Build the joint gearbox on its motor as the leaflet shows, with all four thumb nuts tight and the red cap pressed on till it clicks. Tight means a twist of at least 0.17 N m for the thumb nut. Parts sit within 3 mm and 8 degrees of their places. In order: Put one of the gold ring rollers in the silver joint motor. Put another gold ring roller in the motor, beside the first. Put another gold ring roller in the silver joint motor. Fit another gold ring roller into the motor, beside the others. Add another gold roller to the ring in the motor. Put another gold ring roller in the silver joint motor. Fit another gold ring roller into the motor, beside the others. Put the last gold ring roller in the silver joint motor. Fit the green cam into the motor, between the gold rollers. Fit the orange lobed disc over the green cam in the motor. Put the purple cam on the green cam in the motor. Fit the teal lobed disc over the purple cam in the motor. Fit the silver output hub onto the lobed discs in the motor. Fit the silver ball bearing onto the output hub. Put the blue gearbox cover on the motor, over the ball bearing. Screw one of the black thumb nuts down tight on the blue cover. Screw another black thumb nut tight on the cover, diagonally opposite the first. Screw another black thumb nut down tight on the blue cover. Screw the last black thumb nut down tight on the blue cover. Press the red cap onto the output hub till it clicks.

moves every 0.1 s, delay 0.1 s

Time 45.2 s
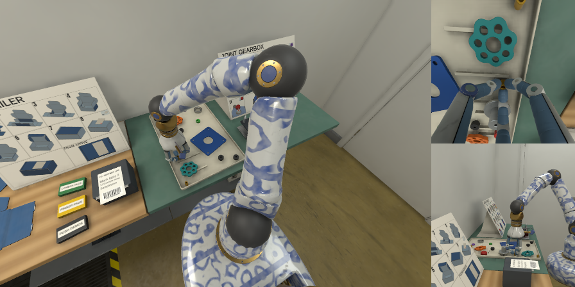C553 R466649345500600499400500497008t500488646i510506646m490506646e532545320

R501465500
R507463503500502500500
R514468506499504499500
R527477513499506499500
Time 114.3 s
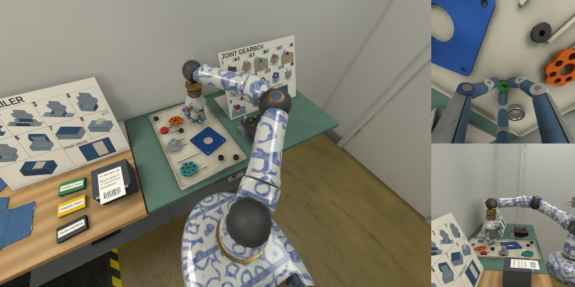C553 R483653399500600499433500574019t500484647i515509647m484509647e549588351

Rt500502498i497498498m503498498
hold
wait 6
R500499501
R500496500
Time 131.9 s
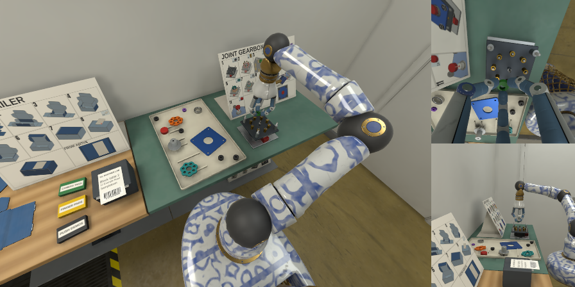C553 R550626383499600499515499401018t500483647i515508647m485509647e590579314

R506508498500482499500
R502504499
R500500500500499500500
hold
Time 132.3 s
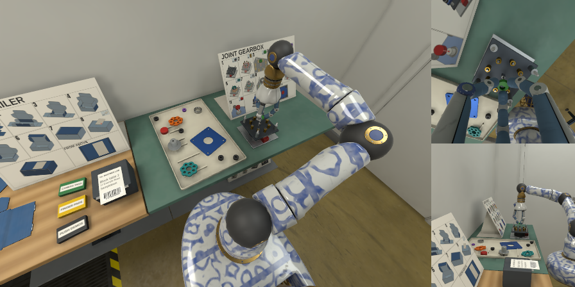C553 R554629381500600499544499410018t500483647i515508647m485509647e593583313

R500500500500500500500
hold
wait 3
R501501500500503500500
R501503500500505500500
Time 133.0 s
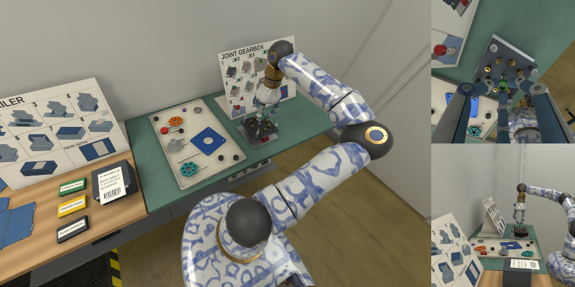C553 R554629381500600499544499410018t500483647i515508647m485509647e593583312

R501507500
R500511500
R500514500
R500513500e502501497
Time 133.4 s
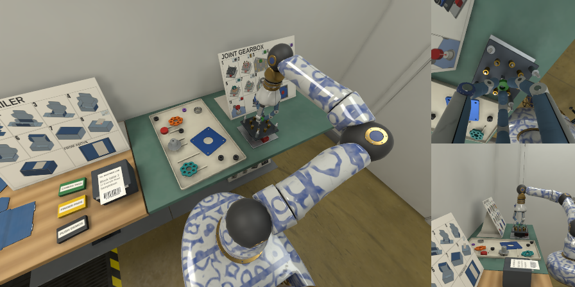C553 R554633381500600499540499409018t500483647i515508647m485509647e594585312

R500508500e500498497
Rt500502499i497499498m502500499
Ri497499499
Rt500504501i497498501m502499501
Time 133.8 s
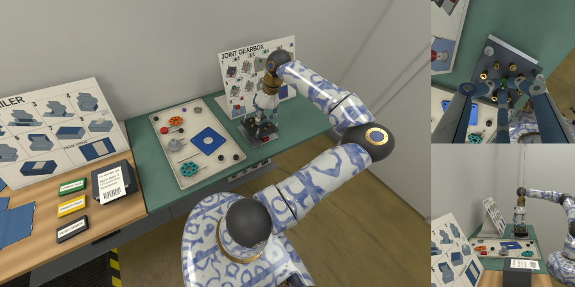C553 R554636381500600499540499408012t500486646i513507646m488507645e594584312

Rt500503501i498499501
Rt500504501i497498501m502499501
Rt500505500i501500500m504498500
Rt500505500i500500499m500501500
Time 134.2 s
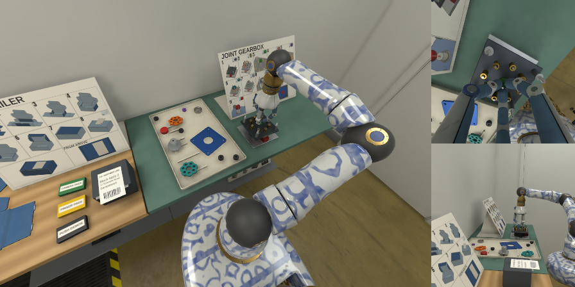C553 R554636381500600499540499409007t500491647i511506647m489506647e594584312

Rt500502500i498499499m501500500
Rt500502498i495497498m503498498
hold
hold
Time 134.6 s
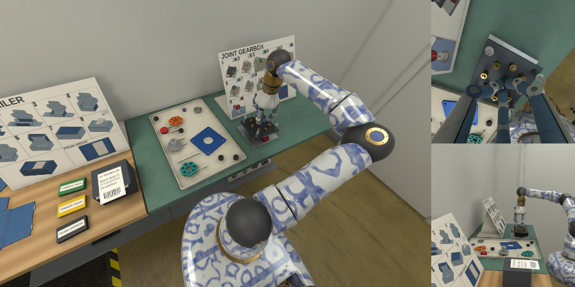C553 R554635381500600499540499409003t500492647i508505646m490506646e594584312

hold
Rm501499500
Rt500501500i500501500m501500500
Rt500499500i501501500m499500500
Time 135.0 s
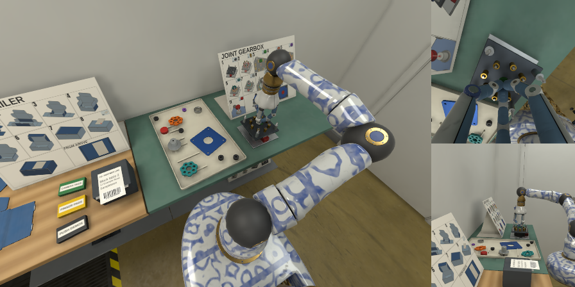C553 R554636381500600499540499409003t500492646i507504645m490506646e594584312

Rt500498500i502501500m499501500
Rt500498500i503501500m498501500
Rt500497500i503501500m498502500
Rt500493500i506503501m495503500
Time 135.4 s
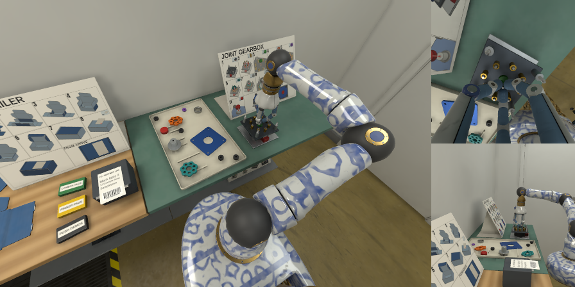C553 R554636381500600499540499409007t500490647i509505645m489507646e594584312

Rt500491500i507504501m493504500
Rt500492500i506504501m495502500
hold
hold
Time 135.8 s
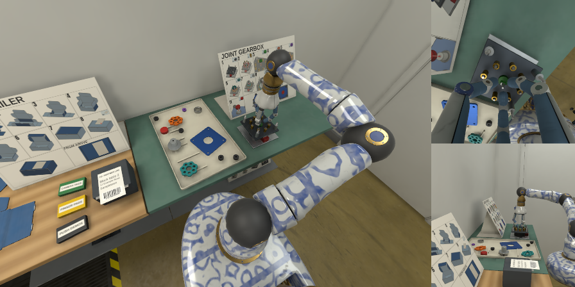C553 R554636381500600499540499409023t500480647i516509646m483510646e594584312

Ri501501500
R500499500
R500495500
R500490500
R500484500
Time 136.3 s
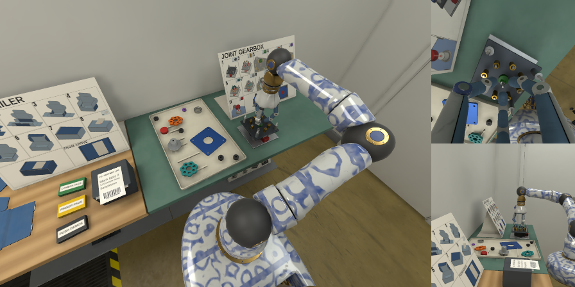C553 R554634381500600499540499409024t500479647i517510646m483510646e594583312

R500482500
R500488499
R500496500
hold
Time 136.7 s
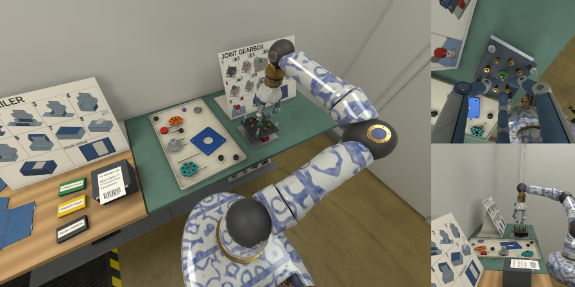C553 R554628381500600499540499409025t500479647i517510646m483510646e592580311

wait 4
Rt500497501i503501501m497502501
Rt500482505i516509505m484509505
Rt500462505i535520505m465520505
Rt500451500i545526500m456525500
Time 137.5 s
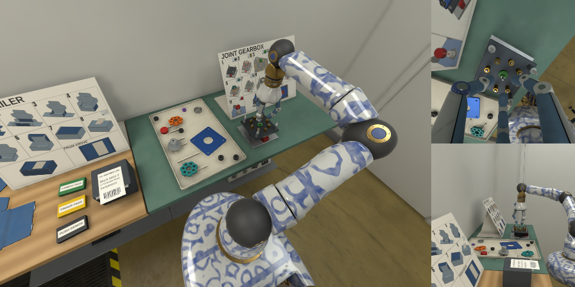C553 R554628381500600499540499409061t500460652i533519651m467519651e592580311

Rt500459495i538522495m462522495
Rt500476495
Rt500489497
hold
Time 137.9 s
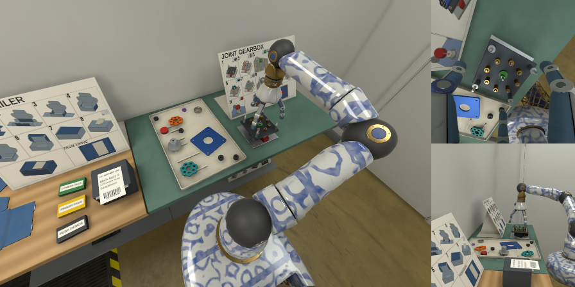C553 R554628381500600499540499408142t500419647i569540647m431540647e592580311

hold
hold
hold
R499495500500501500500t500507500i495497500m505497500
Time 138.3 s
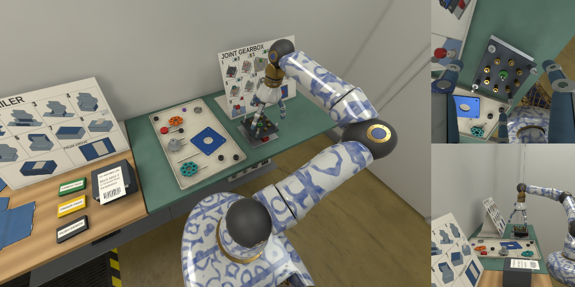C553 R554628381500600499540499409142t500418647i570541647m430540646e592580311

R497490500500502500500t500513500i490494500m510494500
R491485501500503500500t500512500i490494500m510494500
R484483502500505499500t500509500i491495500m510495500
R472487504500508499500t500506500i490495500m510495500
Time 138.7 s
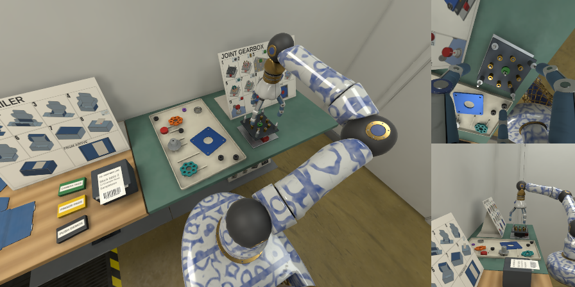C553 R551623382500600499537499407123t500431647i560535647m440534647e590578312

R461494504499509499500t500505500i490494500m510494500
R455498505499510499500t500505500i490494500m510494500e478491522
R454500505500512499500t500507500i490494500m510494500e476492523
R455500506500512498500t500508500i490494500m510494500
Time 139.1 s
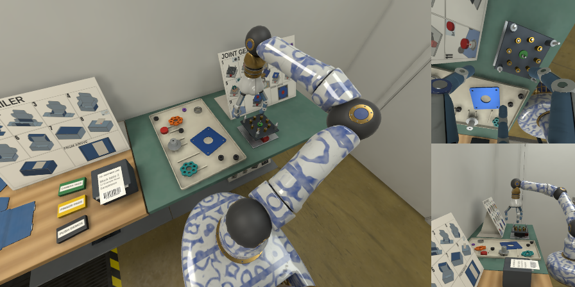C553 R532621384503600498520498402097t500439647i547527647m453527647e580572321

R454499506499513499500t500508499i490494498m510494497
R454501505499513499500t500508500i490494494m510494494
R456502505499513499500t500509500i490494490m510494490
R456504505499514499500t500509500i489494488m511494489
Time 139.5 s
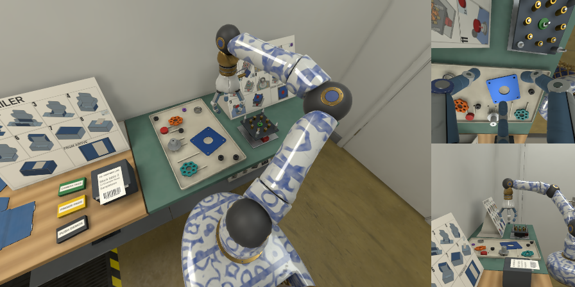C553 R512622386505600495500495400069t500450647i533519641m467519641e566568331

R458506505499514499500t500511495i490494492m510495492
R458508505499513499500t500512491i492495496m508496496
R458508505499513499500t500512487i498499498m502499498
R457508505499514499500t500512490i497499499m503498499
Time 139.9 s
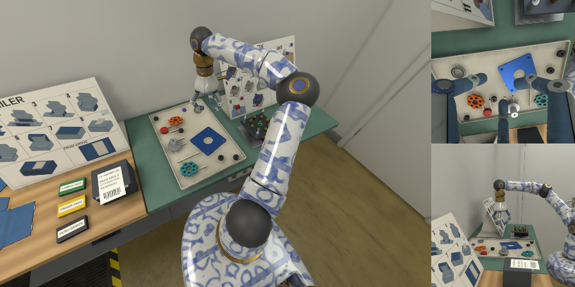C553 R494625389506599492480493402043t500465638i524513633m477514633e550568339

R457508505499514499500t500509495
R456509505499513500500t500505500i499500500m500499500
R456509505500512500500t500498503i493496497m506496497
R455509506499512499500t500493502i500499500m501500500
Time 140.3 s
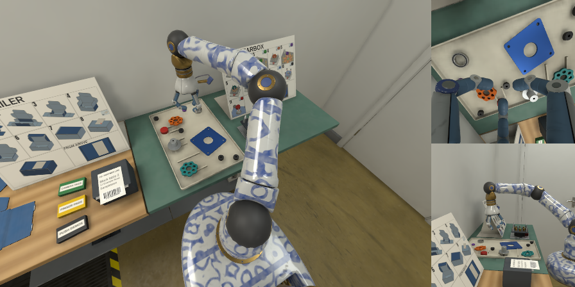C553 R474629391506599489460492409035t500472634i521513632m479512632e534572346

R456511506499512499500t500501499m500501501
R460517505500511500500t500505498
R466521504500509500500t500506498i501501501
R477523503500507500500m499500500
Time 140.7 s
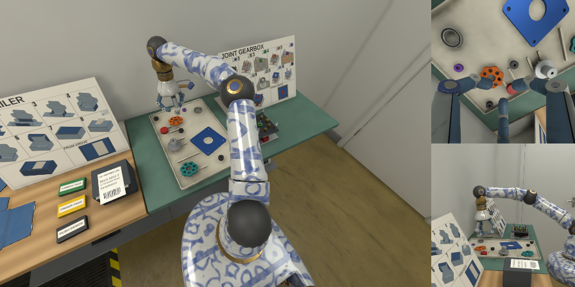C553 R459635393506599486447491416035t500473633i522512632m479513633e520577350

R486523502500505501500
R494517501500503501500
R497511500
R499505500
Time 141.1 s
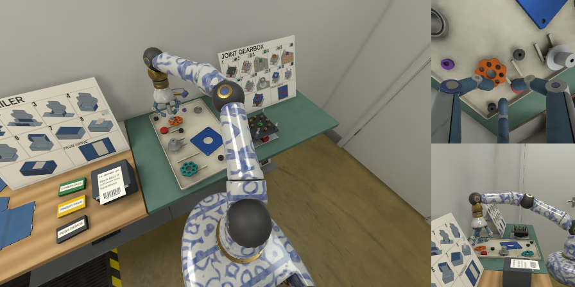C553 R453643393505599485441491420034t500475633i522513633m478512633e514583352

hold
hold
hold
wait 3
R498501503501517498500
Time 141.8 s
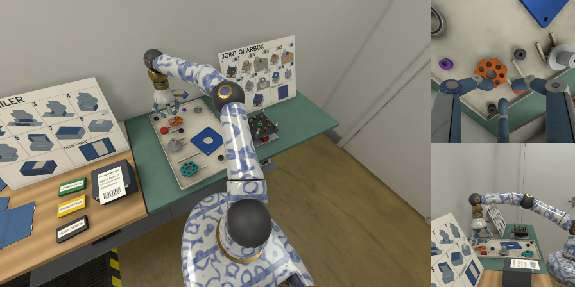C553 R453644393505599485441491420034t500475633i522513633m478512633e514583352

R496503507503533496500
R496504508503539495500
R497503507502539495500
R496503506501539494500
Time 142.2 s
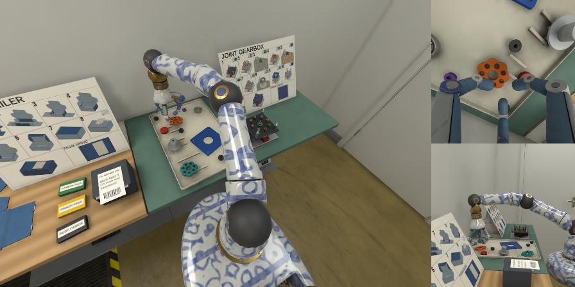C553 R452646396504599487411498455034t500475633i522513633m478512633e511584352

R496503506500536494500
R498503504500522497500
R500504501
R501507500
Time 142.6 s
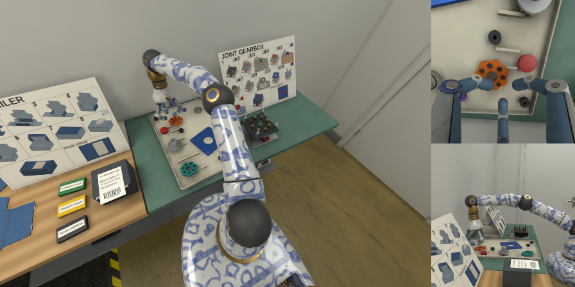C553 R450647398505599485400504495034t500475633i522513633m478512633e507585352

R500512500
R500515499
R500514498
R500510499
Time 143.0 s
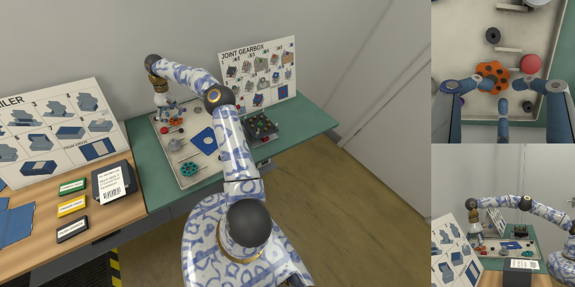C553 R450652398505599485400504495034t500475633i522513633m478512633e508587353

R501506500
R501503500
hold
hold
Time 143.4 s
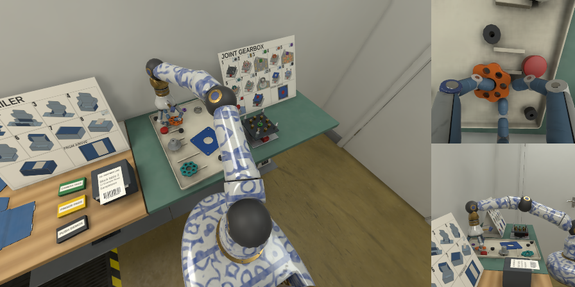C553 R451655397505599485400504495034t500475633i522513633m478512633e509588353

Rt500503500i497498500m502499500
Rt500505500i496497500m504498500
Ri495497500m504498500
Rt500504500i495497500m504498500
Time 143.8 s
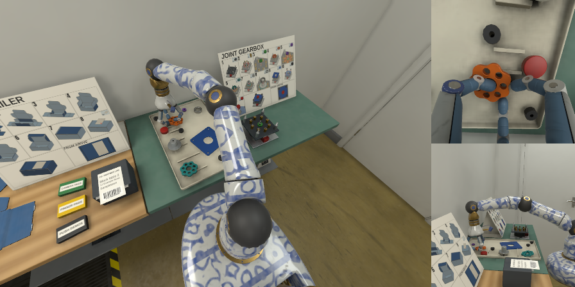C553 R451655397505599485400504495026t500479633i518510633m481511633e509588353

Rt500503500i495498500m504498500
Rt500501500i498499500m504497500
Rt500498500i500500499m504497500
Rt500502498i496497497m503498497
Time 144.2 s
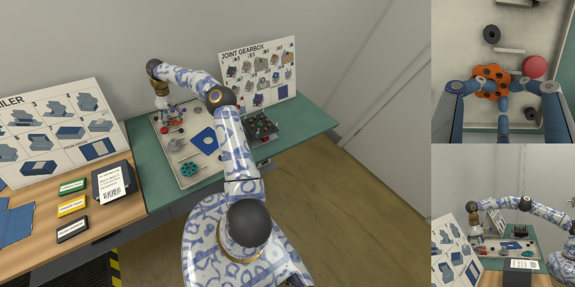C553 R451655397505599485400504495022t500480633i516509633m484509633e509588353

Rt500506496i492495495m506496495
Rt500506497i494496496m504498496
Ri493495496m505497496
Rt500506497i493495495m506496496
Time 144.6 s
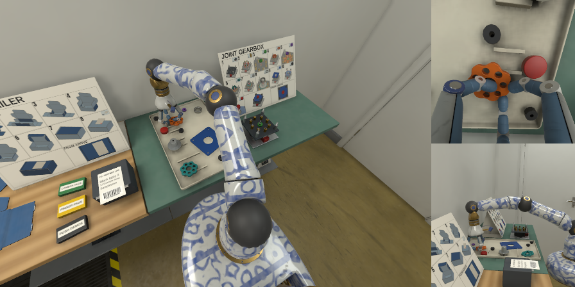C553 R451655397505599485400504495021t500480633i515509632m485509632e509588353

R500499500i493494495
R500496500t500507496
R500494500
R500492500i493493495m506495496
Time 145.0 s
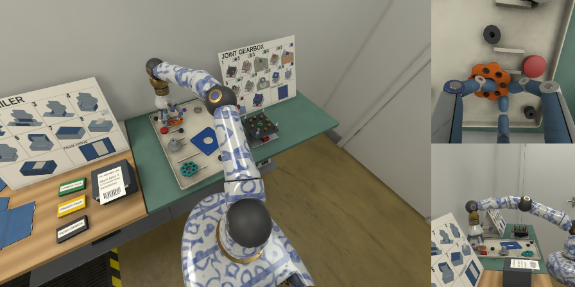C553 R451654397505599485400504495020t500480633i514509632m486509632e509587353

R500490500
R501484499500501500500i492493494
R502477498500502500500m506494496
R509472492501505500500t500508495m506494495
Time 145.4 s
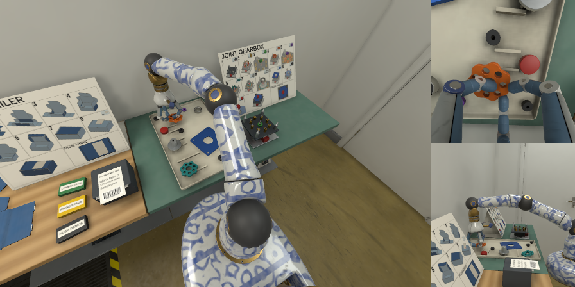C553 R451648397505599486400504496020t500480633i514509633m486509632e509586352

R517471484502509500500i492492493
R526475477502512500500t500509495m507493495
R530480473502514501500i491491492m507493494e543462480
R531485472502515501500t500509494
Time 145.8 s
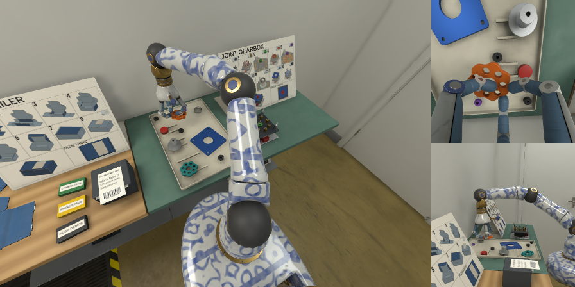C553 R461636389502599489401503513020t500480633i514509632m486509632e524570345

R531488471502515500500t500509494
R530493473501515499500
R529497473501515500500
R529500473502514500500
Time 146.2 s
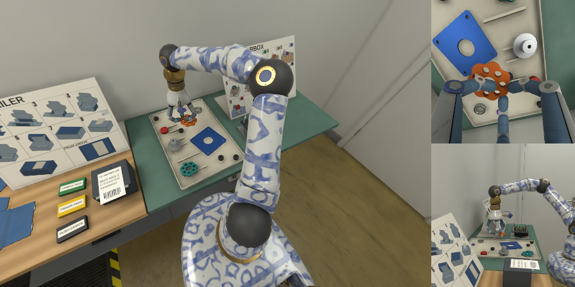C553 R474633377499600493406502535020t500479633i514508632m486509632e539557333

R530502473502515499500
R530508473501515499500i492491493m506493495
R529515473501514499500
R527524475502514499500
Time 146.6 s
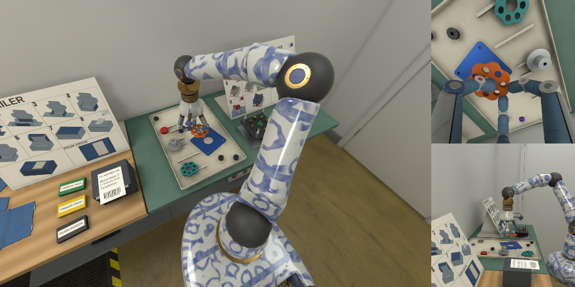C553 R485635366499600497415501553020t500479633i514508632m486508632e546549321

R522531479501513499500
R514533488500508499500
R506530495500504500500
R502522498
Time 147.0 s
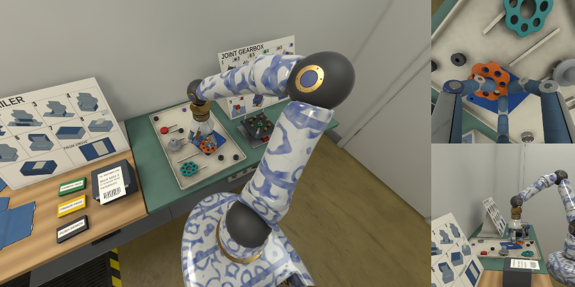C553 R493650359500600499425500566020t500479633i514508632m486508632e548546315

R500513499
R500506500m505493496
hold
hold
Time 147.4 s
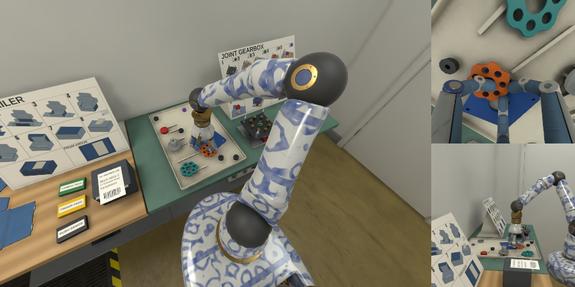C553 R493653359500600499425500566020t500479633i514508632m486508632e548547317

Rt500508495i494493495m504495497
Rt500503498i498498498m501498499
Rt500499500i501500500m499500500
Rt500498500i501501500m499501500
R500499500t500497500i502501500m498501500
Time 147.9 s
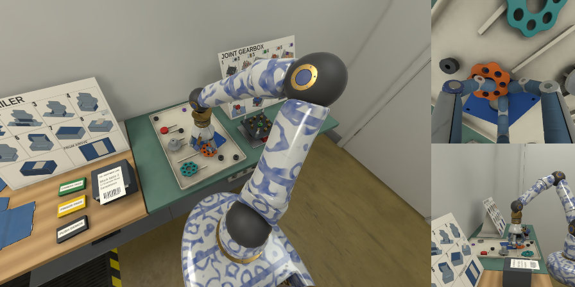C553 R493653359500600499425500566021t500478633i515508632m485508632e548547317

Rt500497500i504502500m496502500
Rt500499500i505503500m496503500
hold
Rm498501501
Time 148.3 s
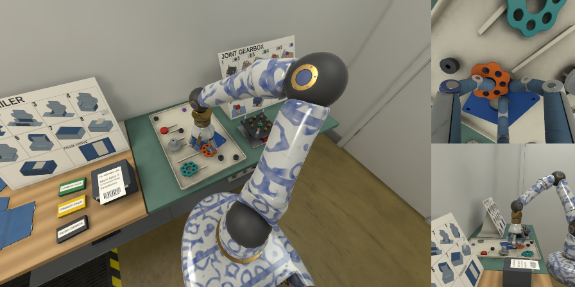C553 R493653359500600499425500566029t500476633i519511632m481511632e548547317

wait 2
R499500501
R498500502
R499498501
R500495500
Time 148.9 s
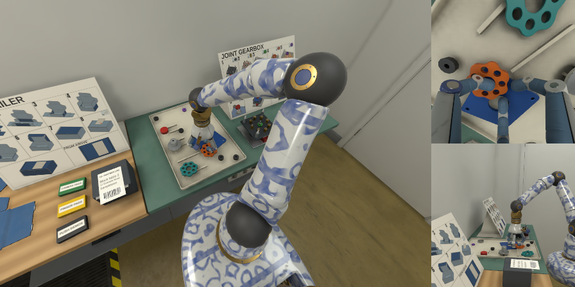C553 R493653359500600499425500566031t500476633i520512632m480511633e548547317

R500489500
R500485500
R500484500
R500485500
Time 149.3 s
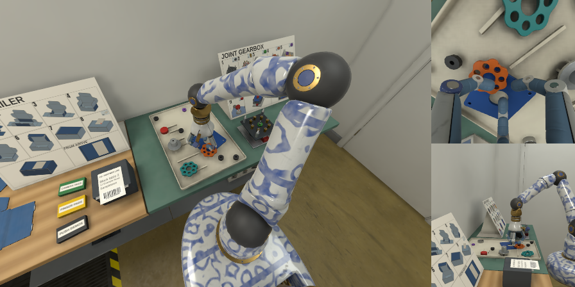C553 R493649359499600499425500566031t500476633i520512632m480511633e548546315

R500491500
R500497500
hold
hold
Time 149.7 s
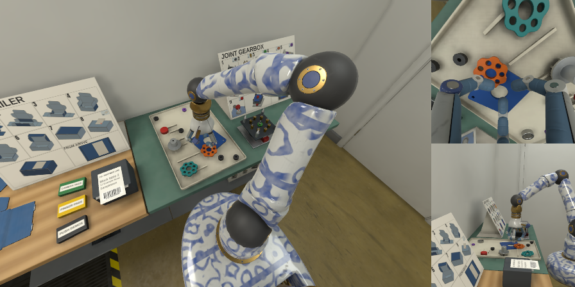C553 R493645359500600499425500566031t500476633i520512632m480511633e548545313

Ri500500501m499501500
Rt500494505i506503506m494504505
Rt500478513i522512514m478513514
Rt500459515i536521515m464521515
Rt500452508i542524508m458524508
Ri528516501m472516501
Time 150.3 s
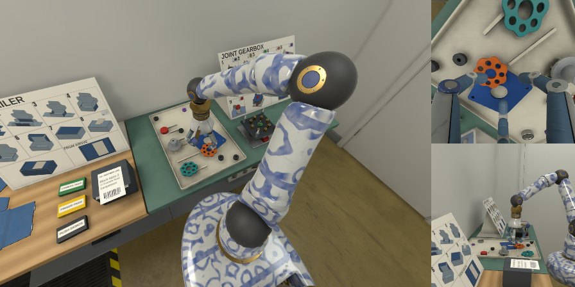C553 R493645359500600499425500566094t500445649i548527649m452528649e548545313

Rt500482497i516510497m484509497
Ri506504498
hold
R500499500t500505500i499499500m502499500
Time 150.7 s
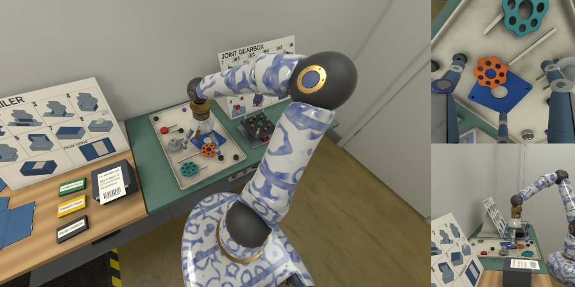C553 R493645359500600499425500566142t500419647i570540647m431540647e548545313

R500497500t500513500i493496500m507496500
R500495500t500513500i491495500m510494500
R500490500t500509499i492495499m509495499
R500486500t500506499i492495499m509495499e496494490
